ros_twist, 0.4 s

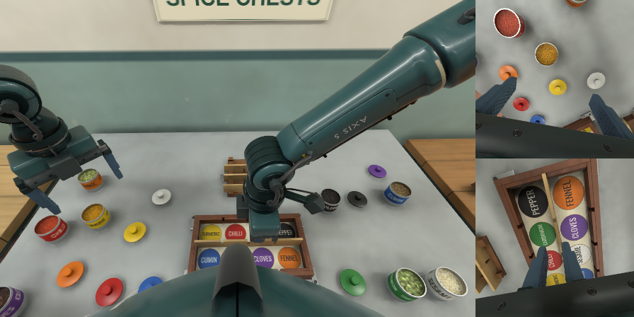R 317 -42 70, 0 1 -100, -100 -2 0, 22. L 367 301 149, 0 0 -100, 70 -71 0, 110. Base. Head 0 46. Camera 109 0 502, 70 0 -72, 0 -100 0

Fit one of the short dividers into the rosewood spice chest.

right_twist: {linear: {x: 0.195, y: 0.005, z: 0.054}, angular: {x: -0.02, y: 0.00, z: 0.00}}
right_gripper: {position: 0.022}
left_twist: {linear: {x: 0.000, y: 0.000, z: 0.000}, angular: {x: 0.00, y: 0.00, z: 0.00}}
left_gripper: {position: 0.110}
cmd_vel: {linear: {x: 0.000, y: 0.000}, angular: {z: 0.000}}
head: {pan: 0.00, tilt: 0.00}
